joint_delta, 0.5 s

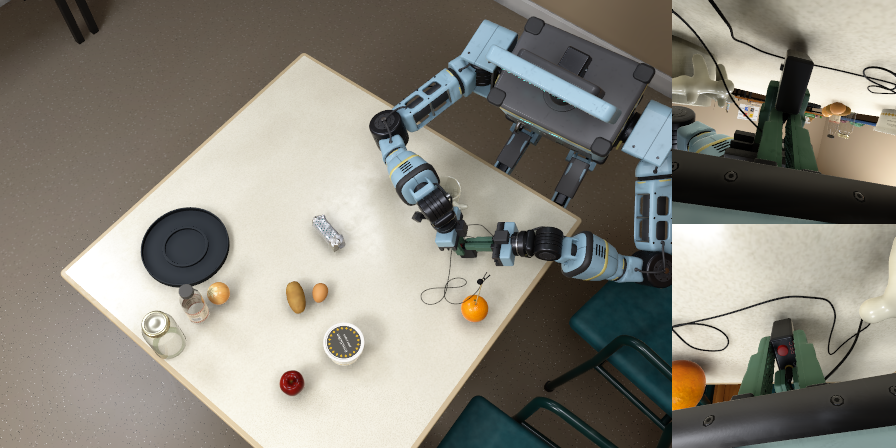R joints 111 26 -69 90 -84 86 131, 537 -41 46, -15 42 -90, -94 -35 0, 21. L joints 87 34 -56 115 -113 45 -5, 530 -20 73, 31 -85 -42, 94 34 0, 6. Torso joints 246. Base. Camera 1403 190 1680, -39 -30 -87, -57 82 -3

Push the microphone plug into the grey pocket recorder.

R498501503494506501495479 L490509494496505500486495 B500500500
